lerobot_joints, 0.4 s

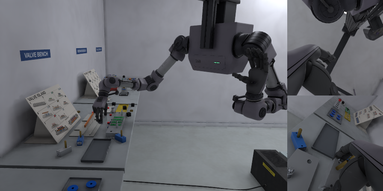R joints 14 35 86 60 -75 -44, 516 -423 98, -1 0 -100, 75 66 0, 64, tips 15 8 124, 24 87 125, 5 87 125, -12 42 56, -28 39 51. L joints -40 12 137 7 69 5, 244 277 483, 76 -18 62, 61 -13 -78, 96, tips 15 12 123, 26 -105 124, 5 -106 125, -16 -106 122, -40 -102 103. Torso joints 578. Base. Camera 1039 684 545, -59 -77 -24, -80 60 1
{"right_j1.pos": 14.3, "right_j2.pos": 34.7, "right_j3.pos": 86.4, "right_j4.pos": 59.8, "right_j5.pos": -74.6, "right_j6.pos": -44.1, "right_grip.pos": 67, "right_thumb_x.pos": 15.2, "right_thumb_y.pos": 7.9, "right_thumb_z.pos": 124.3, "right_index_x.pos": 24.2, "right_index_y.pos": 87.1, "right_index_z.pos": 125.3, "right_middle_x.pos": 5.0, "right_middle_y.pos": 87.1, "right_middle_z.pos": 125.1, "right_ring_x.pos": -11.7, "right_ring_y.pos": 41.8, "right_ring_z.pos": 55.8, "right_little_x.pos": -27.5, "right_little_y.pos": 39.3, "right_little_z.pos": 51.3, "left_j1.pos": -40.1, "left_j2.pos": 11.6, "left_j3.pos": 137.4, "left_j4.pos": 7.4, "left_j5.pos": 68.8, "left_j6.pos": 4.5, "left_grip.pos": 100, "left_thumb_x.pos": 15.0, "left_thumb_y.pos": 12.0, "left_thumb_z.pos": 123.1, "left_index_x.pos": 25.9, "left_index_y.pos": -105.5, "left_index_z.pos": 124.4, "left_middle_x.pos": 5.0, "left_middle_y.pos": -106.2, "left_middle_z.pos": 125.3, "left_ring_x.pos": -16.1, "left_ring_y.pos": -106.3, "left_ring_z.pos": 121.7, "left_little_x.pos": -39.7, "left_little_y.pos": -102.1, "left_little_z.pos": 103.2, "t1.pos": 578.2, "forward.pos": 0.0, "left.pos": 0.0, "turn_left.pos": 0.0}

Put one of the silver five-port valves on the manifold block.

{"right_j1.pos": 7.7, "right_j2.pos": 42.9, "right_j3.pos": 87.0, "right_j4.pos": 60.3, "right_j5.pos": -62.9, "right_j6.pos": -29.5, "right_grip.pos": 52, "right_thumb_x.pos": 17.6, "right_thumb_y.pos": 35.5, "right_thumb_z.pos": 120.3, "right_index_x.pos": 23.2, "right_index_y.pos": 73.6, "right_index_z.pos": 124.5, "right_middle_x.pos": 5.0, "right_middle_y.pos": 73.6, "right_middle_z.pos": 123.1, "right_ring_x.pos": -11.5, "right_ring_y.pos": 41.8, "right_ring_z.pos": 55.8, "right_little_x.pos": -27.3, "right_little_y.pos": 39.3, "right_little_z.pos": 51.3, "left_j1.pos": -40.1, "left_j2.pos": 11.6, "left_j3.pos": 137.5, "left_j4.pos": 7.6, "left_j5.pos": 68.8, "left_j6.pos": 4.4, "left_grip.pos": 100, "left_thumb_x.pos": 15.0, "left_thumb_y.pos": 11.9, "left_thumb_z.pos": 123.1, "left_index_x.pos": 25.9, "left_index_y.pos": -105.4, "left_index_z.pos": 124.4, "left_middle_x.pos": 5.0, "left_middle_y.pos": -106.2, "left_middle_z.pos": 125.3, "left_ring_x.pos": -16.1, "left_ring_y.pos": -106.3, "left_ring_z.pos": 121.7, "left_little_x.pos": -39.7, "left_little_y.pos": -102.0, "left_little_z.pos": 103.2, "t1.pos": 578.2, "forward.pos": -0.2, "left.pos": -0.1, "turn_left.pos": 0.0}
